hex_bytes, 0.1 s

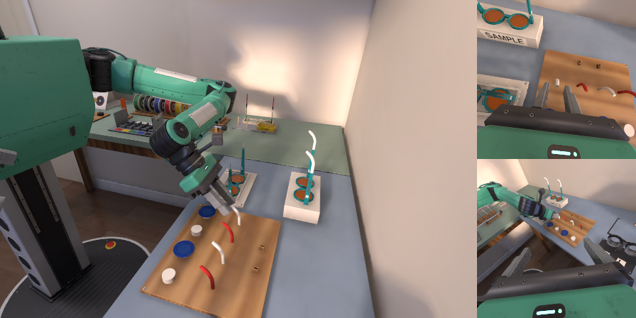R -316 190 279, 71 53 46, 52 5 -85, 110. L -18 394 481, 63 75 -19, -29 0 -96, 30. Base. Camera 456, 1 48 88, 100 -2 0

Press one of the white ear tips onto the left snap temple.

8008008008008008000007FE7FF883800800800BA2800800800
